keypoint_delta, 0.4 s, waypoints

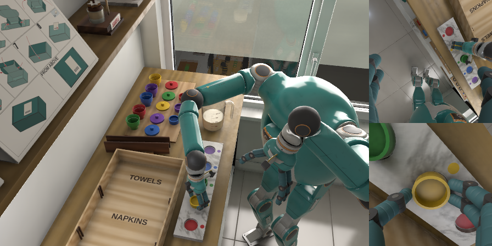R 11 1132 790, 0 100 1, 56 1 -83, 47, tips 0 -33 146, 12 31 146, -12 31 147. L 192 759 596, -28 96 6, -63 -23 74, 126, tips 0 75 145, 12 -74 147, -12 -74 147. Base. Camera 1170, -2 67 74, 100 3 0

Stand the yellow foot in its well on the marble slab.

R497459510489500517514499479t500488500i500512500m500512500 L500499500 B500500499
